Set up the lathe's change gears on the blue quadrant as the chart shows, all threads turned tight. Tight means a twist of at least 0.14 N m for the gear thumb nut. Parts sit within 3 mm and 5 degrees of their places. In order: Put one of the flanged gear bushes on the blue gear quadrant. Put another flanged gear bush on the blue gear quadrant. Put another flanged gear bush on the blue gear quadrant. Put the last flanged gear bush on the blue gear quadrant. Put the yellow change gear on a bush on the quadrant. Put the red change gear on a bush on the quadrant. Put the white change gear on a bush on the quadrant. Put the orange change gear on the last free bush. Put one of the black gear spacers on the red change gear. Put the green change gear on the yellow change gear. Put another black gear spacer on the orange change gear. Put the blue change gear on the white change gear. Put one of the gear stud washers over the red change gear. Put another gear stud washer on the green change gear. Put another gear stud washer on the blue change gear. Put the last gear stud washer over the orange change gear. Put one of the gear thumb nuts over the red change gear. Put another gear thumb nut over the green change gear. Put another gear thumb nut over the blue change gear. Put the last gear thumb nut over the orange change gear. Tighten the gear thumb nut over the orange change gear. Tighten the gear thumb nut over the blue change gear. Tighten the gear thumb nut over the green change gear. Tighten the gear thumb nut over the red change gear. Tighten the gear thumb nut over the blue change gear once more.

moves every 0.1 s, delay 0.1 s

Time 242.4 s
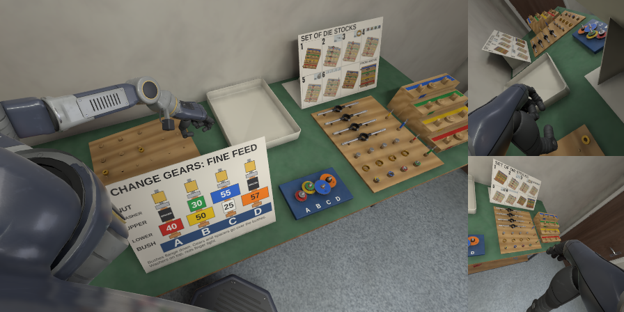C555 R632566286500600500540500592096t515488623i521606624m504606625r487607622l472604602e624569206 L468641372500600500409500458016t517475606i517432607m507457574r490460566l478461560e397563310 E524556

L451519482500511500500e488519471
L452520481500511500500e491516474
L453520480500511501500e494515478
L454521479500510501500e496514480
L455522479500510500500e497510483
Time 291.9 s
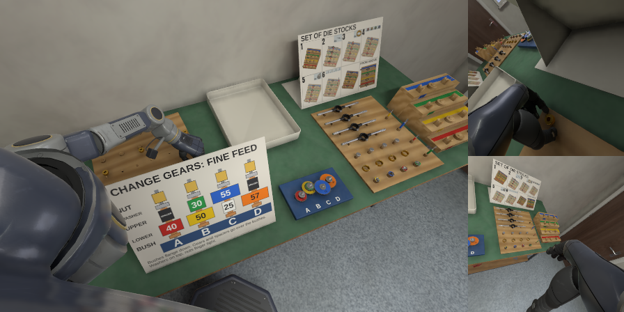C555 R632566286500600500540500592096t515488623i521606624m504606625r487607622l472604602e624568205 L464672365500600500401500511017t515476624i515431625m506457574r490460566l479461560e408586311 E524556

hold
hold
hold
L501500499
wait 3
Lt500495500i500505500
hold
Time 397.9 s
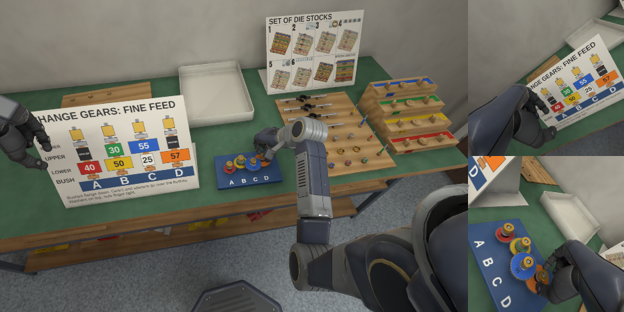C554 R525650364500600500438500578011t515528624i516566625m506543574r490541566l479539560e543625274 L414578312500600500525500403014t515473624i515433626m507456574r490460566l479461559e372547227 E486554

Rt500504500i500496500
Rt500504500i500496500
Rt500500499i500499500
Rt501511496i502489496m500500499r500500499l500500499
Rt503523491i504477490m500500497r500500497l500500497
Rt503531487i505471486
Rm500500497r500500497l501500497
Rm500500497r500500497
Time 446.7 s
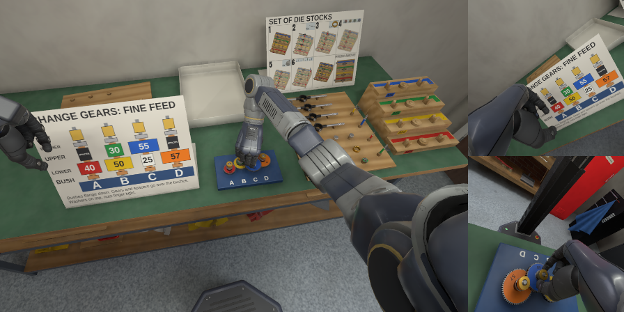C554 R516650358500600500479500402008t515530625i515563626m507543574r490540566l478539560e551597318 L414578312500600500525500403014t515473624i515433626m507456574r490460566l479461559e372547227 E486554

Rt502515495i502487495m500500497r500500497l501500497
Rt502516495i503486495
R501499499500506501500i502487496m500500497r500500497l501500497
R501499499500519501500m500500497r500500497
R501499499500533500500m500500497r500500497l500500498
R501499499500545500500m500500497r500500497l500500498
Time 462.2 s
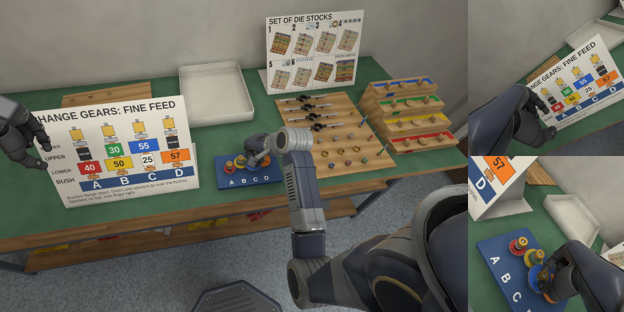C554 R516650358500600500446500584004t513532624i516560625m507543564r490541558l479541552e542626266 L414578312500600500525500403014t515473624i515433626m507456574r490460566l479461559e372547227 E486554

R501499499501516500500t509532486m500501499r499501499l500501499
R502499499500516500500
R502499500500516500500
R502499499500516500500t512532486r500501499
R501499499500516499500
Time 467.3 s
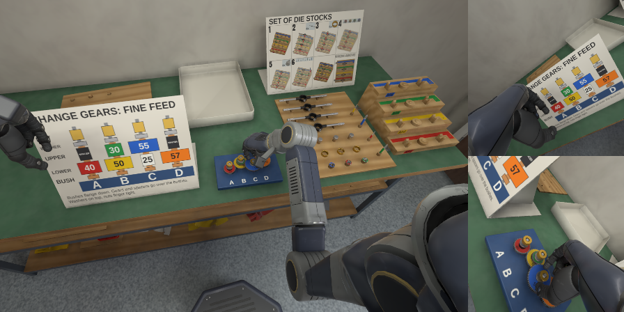C554 R516650358500600500431500573015t515526624i515569626m507544574r490541566l478539560e541626270 L414578312500600500525500403014t515473624i515433626m507456574r490460566l479461559e372547227 E486554

Ri500496500
Rt500503500i500496500
Rt500503500i500496500
Rt500503500i501496500
Rt500503500i501496500
Rt500498500i501495500
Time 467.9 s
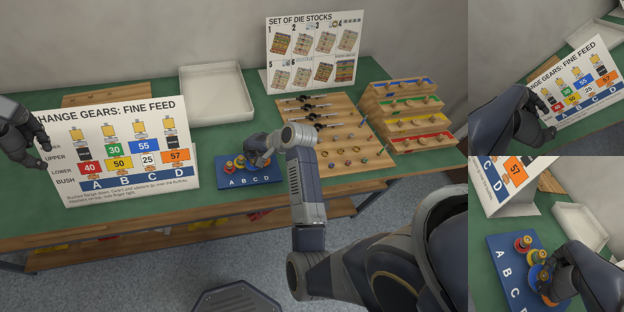C554 R516650358500600500431500573008t515530624i515564626m507544574r490541566l478539560e541626270 L414578312500600500525500403014t515473624i515433626m507456574r490460566l479461559e372547227 E486554

Rt500506498i500493498
Rt502518494i503482493m500500498r500500498l501501498
Rt503529488i505472486m500500497r500500497
Rt503531487i505471485m500500497r500500497l501500497
Ri505471486m500500497r500500497l500500498
Rt502523492i503478491m500500497r500500497l500500498
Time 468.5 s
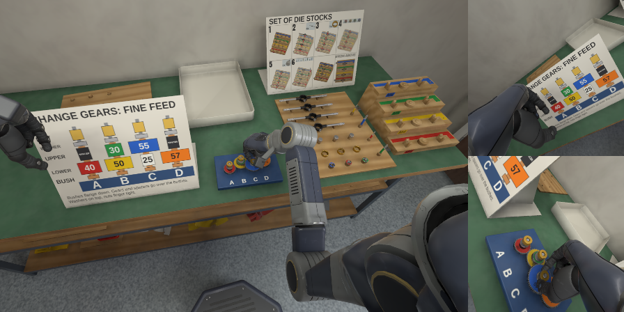C554 R516650358500600500431500572005t515532624i516560625m507544571r490541563l479539557e541626270 L414578312500600500525500403014t515473624i515433626m507456574r490460566l479461559e372547227 E486554

Rt502515495i502485495m500500497r500500497l500500498
R502499500501501500500t502517494i503484494m500500497r500500497l501501498
R502499500501507500500t501514496i502486495m500500497l501501498
R501499499500513500500m500500497r500501497l500501498
R501499499500516500500t501514496m500500497l500500498
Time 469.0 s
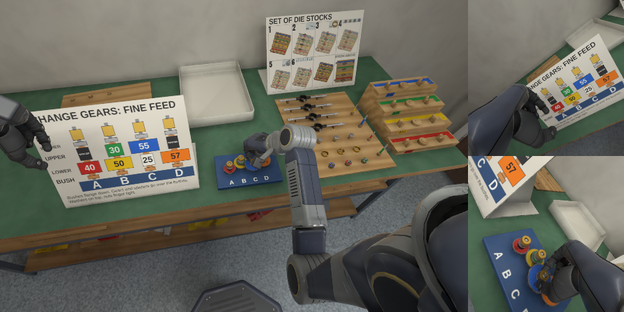C554 R516650358500600500436500577006t515532624i515561625m507544566r490541559l479541553e542626269 L414578312500600500525500403014t515473624i515433626m507456574r490460566l479461559e372547227 E486554

R501500499500517500500l500501498
R501499499500517500500t503515496m500501498r499501499
R502499499500516500500
R502500500500516500500t506516495i503484495r500502499l500500499
R502500500500517500500t507519493i503481493
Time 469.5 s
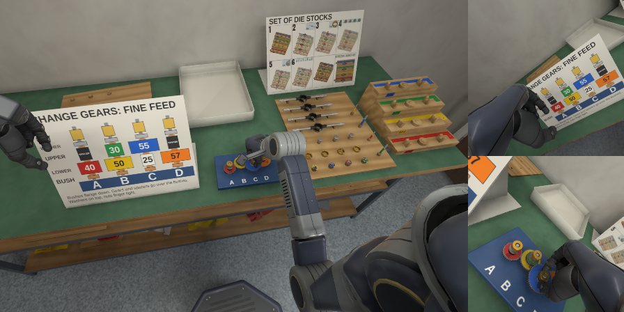C554 R516650358500600500463500593006t512532624i515561625m507545563r490542556l478542551e543627264 L414578312500600500525500403014t515473624i515433626m507456574r490460566l479461559e372547227 E486554

R502499499500517500500t508523491i504479491
R502500499500516500500t509526490i504476490
R501500499500516500500t510528488i503473487
R501499499500516499500t511530487i503471486
R500499499500510500500t512530486
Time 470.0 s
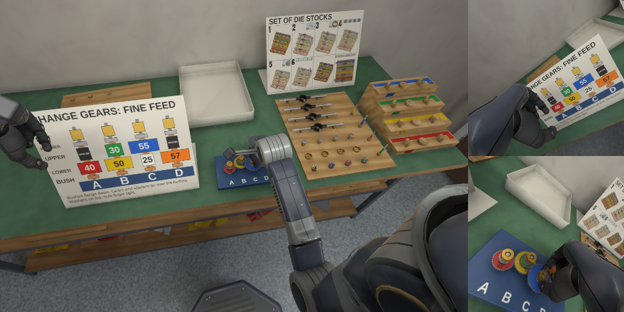C554 R516650358500600500493500600005t510533623i517560625m507545562r490543556l478541550e543627263 L414578312500600500525500403014t515473624i515433626m507456574r490460566l479461559e372547227 E486554

Rt512530487
hold
Rt514530487i504472486
Rt511523491i502478490
Rt504508498i501492498
Rt500499500i498501500
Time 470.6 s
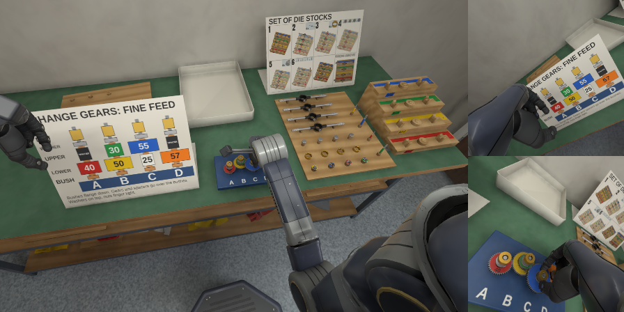C554 R517650358500600500499500600004t511533623i522559625m507545562r490543556l478541550e543627263 L414578312500600500525500403014t515473624i515433626m507456574r490460566l479461559e372547227 E486554

R498499499500500500500t499498500i495503500
Rt500497500i499503500
Rt501497500i500504500
R501500499t503495500i498505499m500499505r500498504l501498502
Rt504496501i498504500m500499506r500499503l500498505
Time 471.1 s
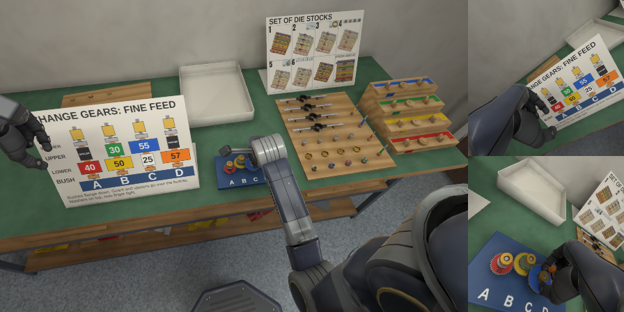C554 R516650358500600500499500600011t510528623i518565626m507545563r490543556l478541551e543627263 L414578312500600500525500403014t515473624i515433626m507456574r490460566l479461559e372547227 E486554

Rt504498501i498502500m499500506r500498507l500499504
Rm499500506r500499504l500499506
Rm500500502r499500504
Rm500500502r500500502
Rm500500502r500500502l501500502
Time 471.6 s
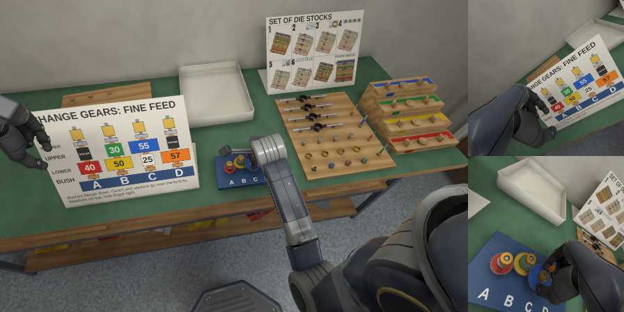C554 R516650358500600500499500600015t514525624i515568625m506544571r490541563l478539558e543627263 L414578312500600500525500403014t515473624i515433626m507456574r490460566l479461559e372547227 E486554

Rt501500500
Rm500500502r500499501
Rt501501500r500499501
Rt500501500m500500501
R501499499500498500500
R501500499500486500500
R501500499500474500500
R501500499500468500500
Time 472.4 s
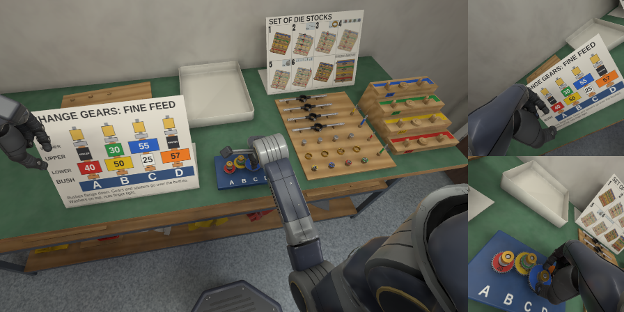C554 R516650358500600500490500599014t515526624i515568625m506543574r490540566l479539560e543627263 L414578312500600500525500403014t515473624i515433626m507456574r490460566l479461559e372547227 E486554

R501499499500467501500
R501499500500467501500
R501499500500470500500
R501499499500481500500
R501500499
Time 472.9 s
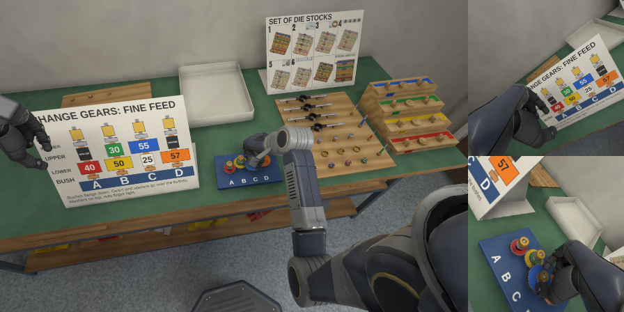C554 R516650358500600500436500577014t515526624i515568625m506543574r490540566l479539560e542626269 L414578312500600500525500403014t515473624i515433626m507456574r490460566l479461559e372547227 E486554

hold
hold
hold
hold
R502499499500496500500
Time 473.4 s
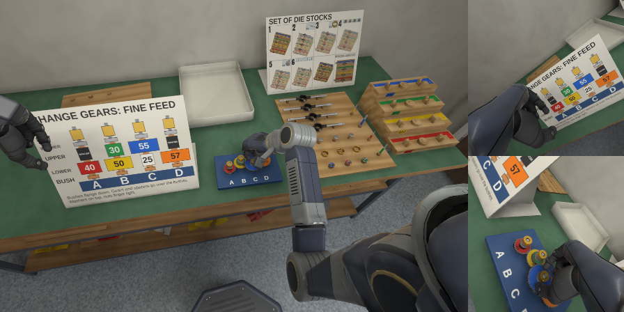C554 R516650358500600500431500573014t515526624i515568625m506543574r490540566l479539560e542626270 L414578312500600500525500403014t515473624i515433626m507456574r490460566l479461559e372547227 E486554

R502499499501494500500
R502499500501499500500
R501500499500504500500
R500500499500504500500
hold
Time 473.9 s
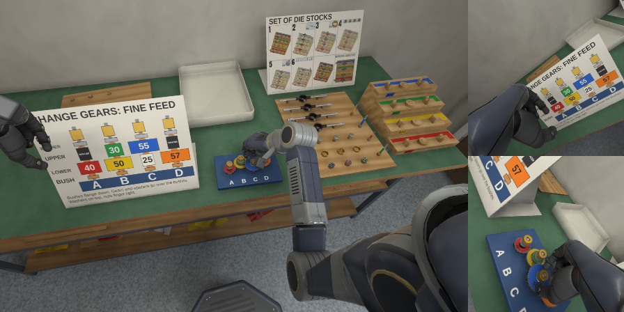C554 R516650358500600500431500572014t515526624i515568625m506543574r490540566l479539560e542626270 L414578312500600500525500403014t515473624i515433626m507456574r490460566l479461559e372547227 E486554

R501499499
hold
Rt500504500i500496500
Rt500505500i500495500
Rt500505500i500495500
Rt500505500i500495500
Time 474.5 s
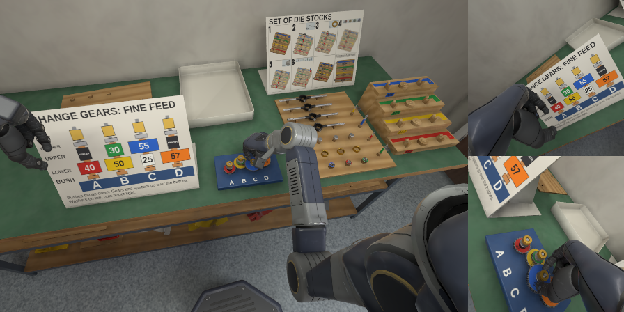C554 R516650358500600500431500572009t515530625i516564626m506543574r490540566l479539560e542626270 L414578312500600500525500403014t515473624i515433626m507456574r490460566l479461559e372547227 E486554

Rt500500499
Rt501512496i502488496m500500499r500500499l500501499
Rt502523491i504477490m500500497r500500497l500500497
Rt504532486i506470485
Rm500500497r500500497l501500497
Rm500500497r500500497
Rt502524491i504478491m500500497l501501497
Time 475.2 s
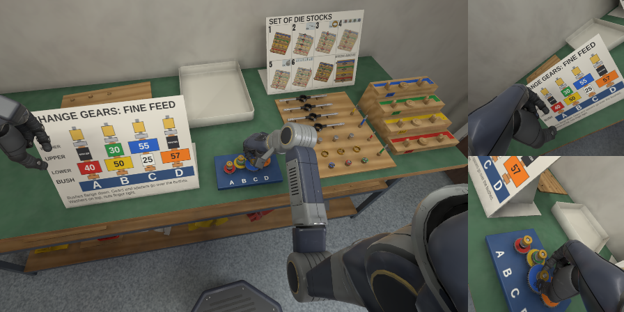C554 R516650358500600500431500572005t515532624i516560625m506544571r490540562l479539557e542626269 L414578312500600500525500403014t515473624i515433626m507456574r490460566l479461559e372547227 E486554

Rt501516495i502486495m500500497r500500497
R502499500500502501500t501514496i502487496m500500497l500500498
R501500500500507500500m500500497r500501497l500500498
R501500499500513500500m500500497
R501499499500515500500
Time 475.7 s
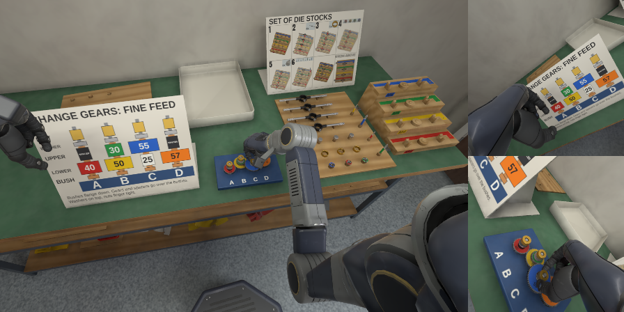C554 R516650358500600500435500576006t515532624i515561625m507544566r490540558l479540553e542626269 L414578312500600500525500403014t515473624i515433626m507456574r490460566l479461559e372547227 E486554

R501500499500516500500t502516495i503486495m500501498r499501499l500501499
R501500500500516500500i503485494m500501498
R501500500500516500500t504516495i502484494r500501499l500501499
R501500499500516500500t505517494r500502499l500501499
R501499500500516500500t506518494i502484494
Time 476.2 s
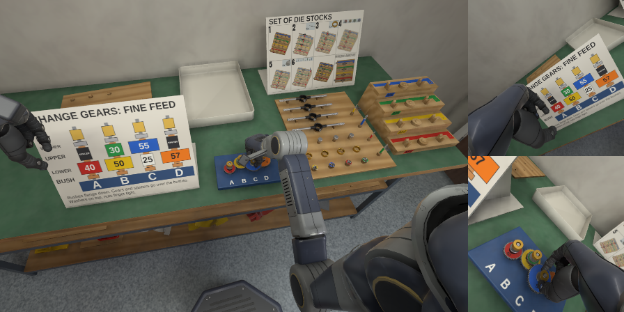C554 R516650358500600500460500591006t512532624i517560625m507545563r490542557l478541552e543627265 L414578312500600500525500403014t515473624i515433626m507456574r490460566l479461559e372547227 E486554

R502499500500516500500t508521493i503481493
R502499499500516500500t509525491i503479491
R502500499500516500500t510528489i503476489
R502500499500517500500t512530487i505473487
R500499499500516500500t511531486i505473487
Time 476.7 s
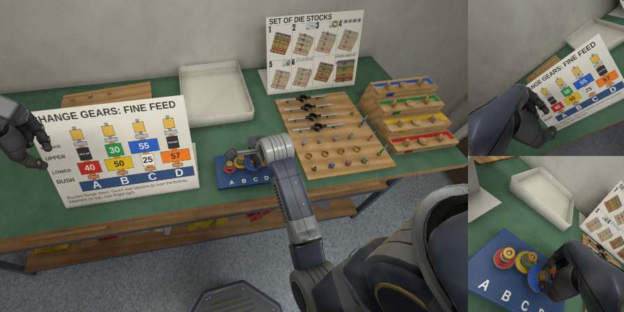C554 R516650358500600500489500599005t510532624i516560625m507545562r490543556l478542551e544627263 L414578312500600500525500403014t515473624i515433626m507456574r490460566l479461559e372547227 E486554

R500499499500515499500t512531487
R497499499500509500500t511530487
hold
hold
R500500499500500500500
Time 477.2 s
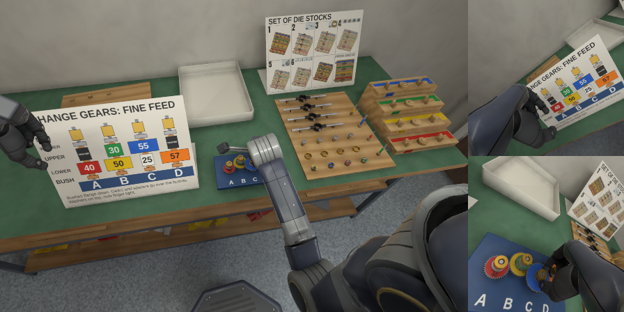C554 R517650358500600500510500600003t511534623i516559625m507545562r490543556l478542551e542627264 L414578312499600500525500403014t515473624i515433626m507456574r490460566l479461559e372547227 E486554

Rt513529487
hold
hold
R495499500
Rt504524489i505477488
hold
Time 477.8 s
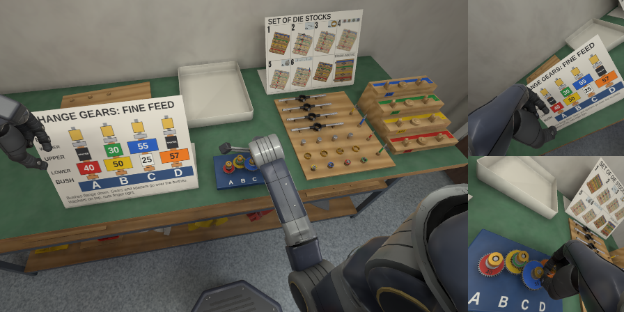C554 R518651358501600500511500599000t514543621i517553623m507545562r490543556l478542551e542627264 L414578312499600500525500403014t515473624i515433626m507456574r490460566l479461559e371547227 E486554

Rt505520490
Rt506517491i505479489
Rt505502498i502491496m500499503r500498502l500499501
Rt504484504i500507502m500499507r500499504l501498506
Rt504475505i499517504m500498508r500498509l501498505
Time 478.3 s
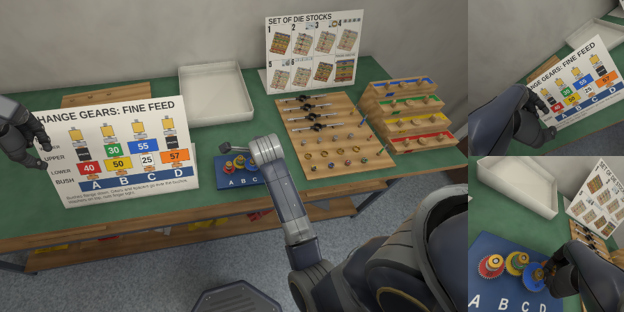C554 R518650358501600500511500599000t510548618i517553623m507545563r490543556l478541551e542627263 L414578312499600500525500403014t515473624i515433626m507456574r490460566l479461559e372547227 E486554

Rt504474505i499518503m499500508l500499503
Rt506481503l500500502
Rt502494501i499504500m500500502r500500502
Rt500501500i499500500m500500501l500500502
Rt499504500
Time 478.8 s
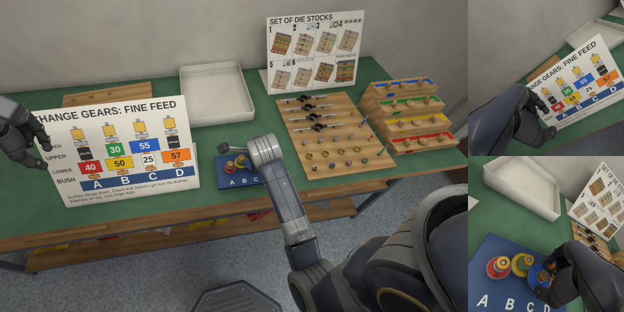C554 R517650358500600500510500600023t515520624i516572626m506543573r490541565l478539557e543627264 L414578312500600500525500403014t515473624i515433626m507456574r490460566l479461559e373547227 E486554

Rt500504500l500500502
hold
Rl501500501
hold
R501498499500498500500t500498500i500499500
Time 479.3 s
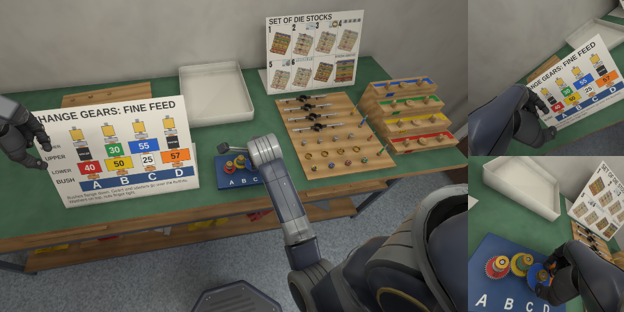C554 R517650358500600500510500600018t515525624i515571626m506543574r490541566l479539559e543627264 L414578312500600500525500403014t515473624i515433626m507456574r490460566l479461559e372547227 E486554

R499496499500494500500t500503500i500493499
R499494500500490501500t500502500i500499500
R499489500500487501500t500505499i500495499r500500499
R499486500500485500500t500500501i500503501r500499500
R494488501500484500500t500499501
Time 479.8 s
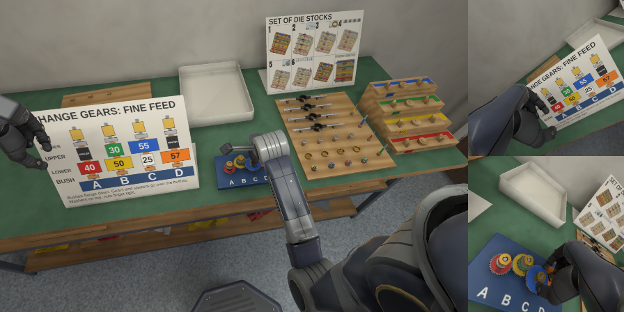C554 R516647358500600500493500600013t515528623i515567626m506543574r490540566l479539559e543627264 L414578312500600500525500403014t515473624i515433626m507456574r490460566l479461559e372547227 E486554

R489491502500483500500
R484494504500482500500
R483499504500482501500r500501500
R485505504500483501500
R489509503500483500500
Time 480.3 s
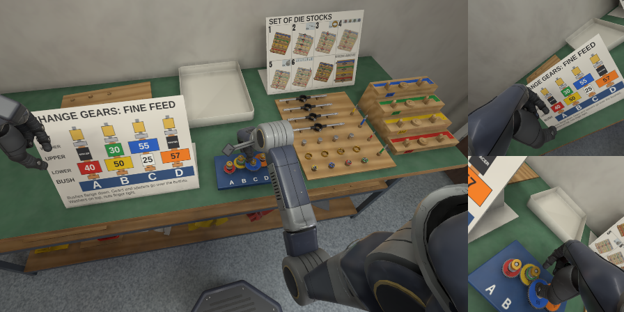C554 R509644360500600500461500592016t515526625i515570627m506543574r490540566l479539559e540626270 L414578312500600500525500403014t515473624i515433626m507456574r490460566l479461559e372547227 E486554

R494510501501484500500
R499509499501485501500
R501507499500487501500
R501504499500486501500
R501502499500478500500
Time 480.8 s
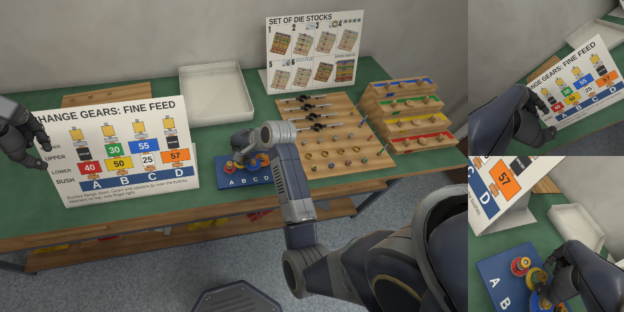C554 R506649361500600500437500577016t515526625i515570627m506543574r490540566l479539559e540625272 L414578312500600500525500403014t515473624i515433626m507456574r490460566l479461559e372547227 E486554

R501500499500469500500
R501499499500460500500
R501499500500455500500
R501499500500453501500
R501499499500452501500
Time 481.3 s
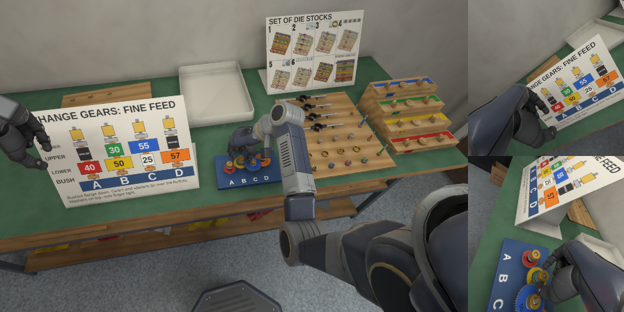C554 R506649361500600500402500520016t515526625i515570627m506543574r490540566l479539559e539622285 L414578312500600500525500403014t515473624i515433626m507456574r490460566l479461559e372547227 E486554

R501499499500452500500
R501499499500452500500
R501499499500452500500
R501499499500452500500
R501499499500452500500
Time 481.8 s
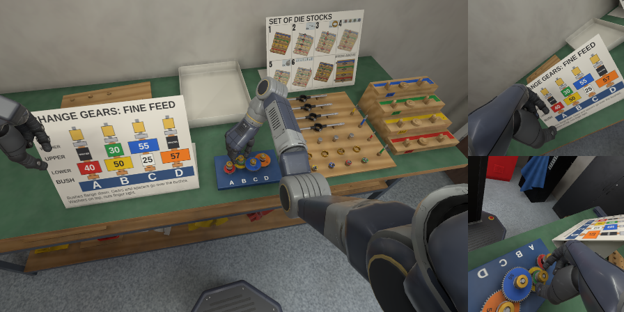C554 R506649361500600500425500434016t515526625i515570627m506543574r490540566l479539559e539609306 L414578312500600500525500403014t515473624i515433626m507456574r490460566l479461559e372547227 E486554

R501499499500455501500
R501499499500460501500
R502499498500469500500
R502499499500484500500
hold
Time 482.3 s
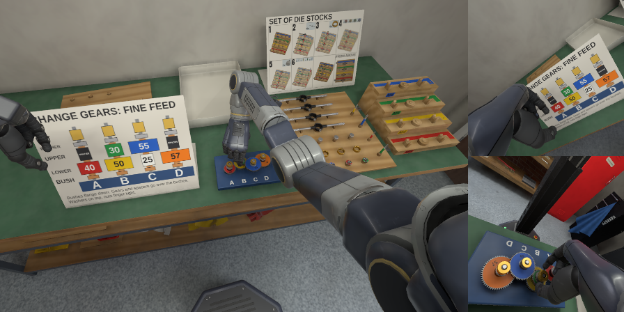C554 R506649361500600500486500401016t515526625i515570627m506543574r490540566l479539559e534594318 L414578311500600500525500403014t515473624i515433626m507456574r490460566l479461559e372547227 E486554

hold
hold
R501500498t500506500i500491500
hold
Rt500505500i501490500
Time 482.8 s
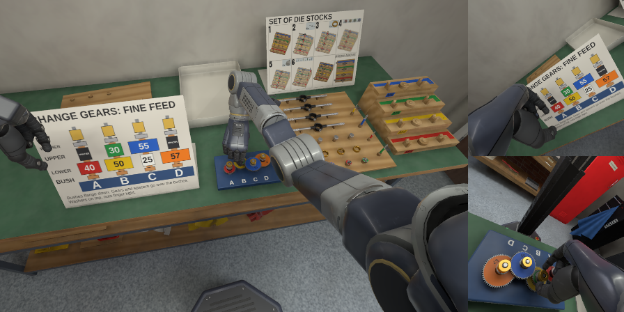C554 R506649361500600500487500401011t515529625i515566627m506543574r490540566l479539559e533593319 L414578312500600500525500403014t515473624i515433626m507456574r490460566l479461559e372547227 E486554

Rt500500499i501491500
Rt500503499i501494499
Rt500508498i501490497m500500499r500500499l500500499
Rt501513497i502487495m500500497r500500497l500500497
Rt501515496i502487495
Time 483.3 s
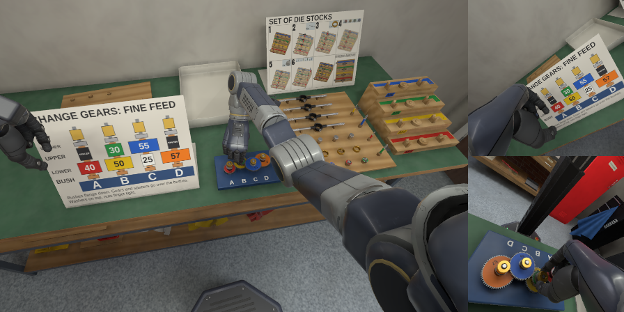C554 R506649361500600499487499401007t515529625i516559627m506543573r490540565l479539559e534593319 L414578312500600500525500403014t515473624i515433626m507456574r490460566l479461559e372547227 E486554

R501499500501504500500m500500497r500500497l501500497
R501499500501516500500t501513496i502485494m500500497r500500497e510507497
R501499500500530500500t501512497m500500497l501501498
R501499500500542500500m500500497r500500497l500500498
R501499500500549501500
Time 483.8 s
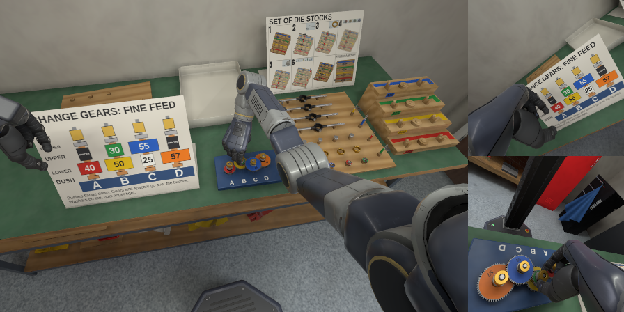C554 R506649361501600500457500410006t514531624i516560627m506544568r491540561l479540555e537597317 L414578312500600500525500403014t515473624i515433626m507456574r490460566l479461559e372547227 E486554

R501499500501552501500t502512497i502484495m500500497r500500497l500500498
R501499500500552500500
R501499500500552500500m500500497r499501498l500501498
R501500500500552500500
R501500500500553500500
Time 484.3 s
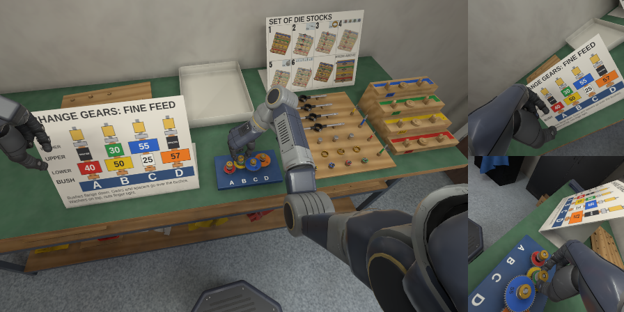C554 R506649361500600500401500485006t515531625i516560627m506544564r490541557l479540552e542615298 L414578312500600500525500403014t515473624i515433626m507456574r490460566l479461559e372547227 E486554

R501500500500552500500m500501499r500501499l500501499
R502500500500552500500
R502500500500552500500
R502500500500551499500r500502499
R502500499500550500500
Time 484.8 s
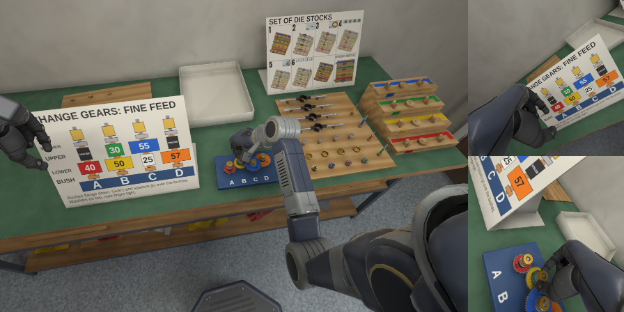C554 R506649361500600500433500574007t515531625i516560627m506545563r490542556l478541551e542625276 L414578312500600500525500403014t515473624i515433626m507456574r490460566l479461559e372547227 E486554

R502500499500550500500
R501500499500550500500
R501500499500551499500
R501500499500552499500
R501500499500553499500
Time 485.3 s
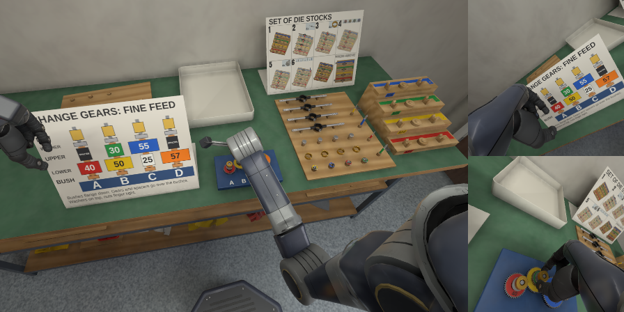C554 R506649361500600500521500598007t515531625i515560627m506545563r490543555l478541551e539626271 L414578312500600500525500403014t515473624i515433626m507456574r490460566l479461559e372547227 E486554

R501500499500553500500
R501500499500553500500
R501500499499553500500
R501500499499553500500
R500499499499551500500t504513496i502485495
